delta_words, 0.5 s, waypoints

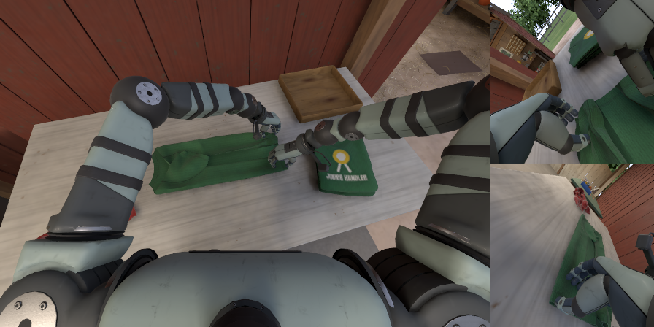R 126 586 304, -1 100 0, -100 -1 5, 32, tips 12 17 105, 18 61 106, 3 61 105, -11 62 102. L 93 582 438, 0 100 0, -91 0 -42, 34, tips 12 -16 105, 18 -62 106, 3 -62 105, -10 -63 102. Base. Head 0 62. Camera 1411, 0 88 47, 100 0 0

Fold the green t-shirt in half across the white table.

R down 5 open 1t500500500i500500500m500500500r500500500 L down 7 open 1t500500500i500500500m500500500r500500500 B500500500
